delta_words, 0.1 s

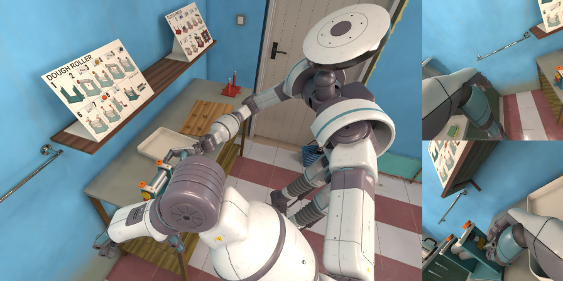R -206 906 790, -37 26 -89, -92 0 38, 17, tips 20 38 153, 34 76 154, 9 75 154. L -137 501 222, 0 100 0, 100 0 -1, 119, tips 21 14 152, 30 -130 154, 6 -130 154. Base. Camera 1796, 0 67 75, 100 0 0

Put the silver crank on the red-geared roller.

R right 2 up 1 away 3 tipaway 0 open 12t500493499i500509500m500510499 L right 0 tipaway 0 B500500500
